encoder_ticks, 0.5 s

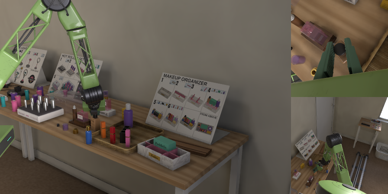R joints -11 35 134 85 46 15, 598 282 83, -6 72 -69, 100 9 0, 23. Torso joints 552. Base. Camera 832 -1494 745, 2 95 -31, 100 -2 0
1922,2443,3577,3021,2572,2222,23,552,0,0,2048

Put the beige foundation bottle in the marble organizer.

1924,2424,3571,2996,2575,2256,0,552,0,0,2048
